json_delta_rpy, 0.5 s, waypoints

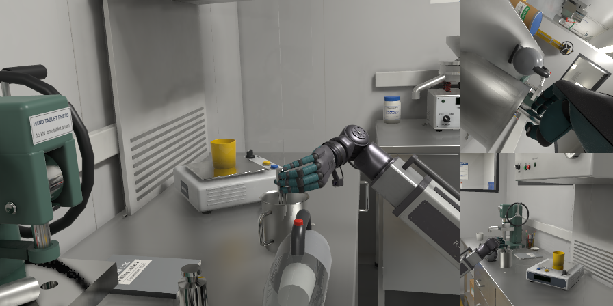R 465 -349 1007, 90 -40 -17, 40 92 -5, 26, tips 15 27 122, 21 68 123, 4 68 123, -12 68 119, -28 72 108. Camera 1062 494 1315, -48 -85 -22, -86 50 -6

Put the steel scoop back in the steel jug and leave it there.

{"arm": {"position": {"x": -3.1, "y": -0.8, "z": 0.1}, "rotation": {"roll": -0.5, "pitch": -0.1, "yaw": -0.3}, "grip": 0.15, "thumb": {"thumb_x": 0.0, "thumb_y": 8.1, "thumb_z": 0.0}, "index": {"index_x": 0.0, "index_y": -5.8, "index_z": 0.0}, "middle": {"middle_x": 0.0, "middle_y": -5.0, "middle_z": 0.0}, "ring": {"ring_x": 0.0, "ring_y": -7.0, "ring_z": 1.0}, "little": {"little_x": 0.0, "little_y": -5.6, "little_z": 0.0}}}
